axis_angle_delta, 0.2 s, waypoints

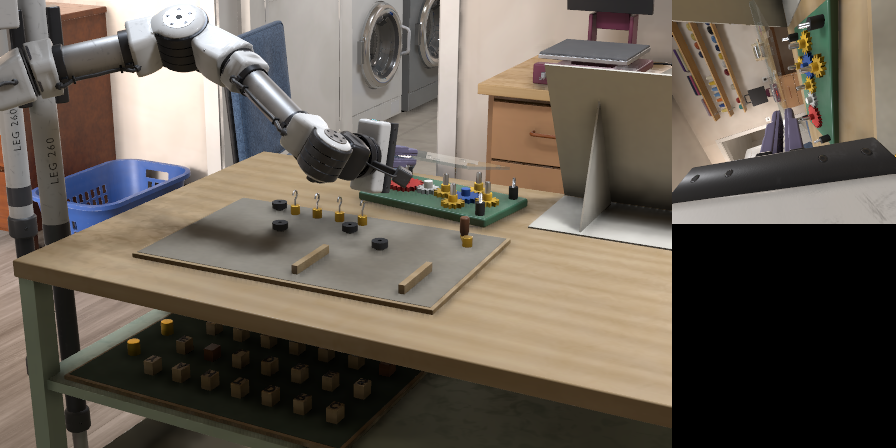R 572 631 114, -39 89 -22, 9 -20 -97, 5. Base. Camera 2076 -311 604, -83 45 -32, 47 88 -1

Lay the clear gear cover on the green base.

position: -1.7 4.1 -2.1; rotation: 0.90 0.44 0.00 4.0; gripper: 0.0
